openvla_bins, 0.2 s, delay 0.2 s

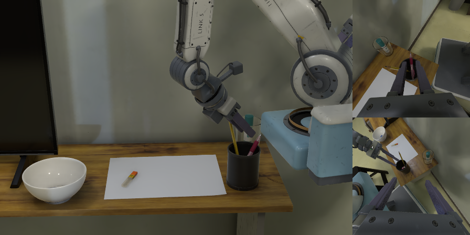R 351 -124 1147, -57 73 38, 52 -4 85, 80. L 166 29 1155, 57 51 64, 56 33 -76, 24. Camera 1105, -1 -92 -40

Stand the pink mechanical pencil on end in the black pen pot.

128 128 128 128 128 128 255 130 130 131 128 128 128 77
